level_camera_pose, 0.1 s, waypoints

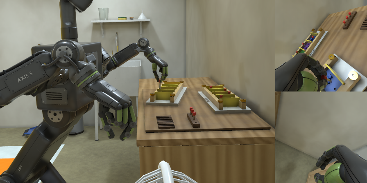R -56 259 733, 0 100 0, 98 0 -19, 14, tips 15 32 124, 24 61 126, 7 62 125, -10 40 66, -21 39 60. L 115 306 1739, 0 100 -2, -87 2 50, 2, tips 16 -38 124, 24 -58 126, 6 -52 124, -10 -43 56, -22 -42 51. Base. Camera 445, -1 21 98, 100 3 0
R486565433500600500598500481014t500500500i500500500m500500500r500500500l500500500 L529576685500600498413502550002t500500500i500500500m500500500r500500500l500500500 B500500500

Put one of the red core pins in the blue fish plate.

R486565433500600500598500481015i501500500r500500499 L528582689500600500414500550000t501482493i497514494m500505498l501500501 B500499500
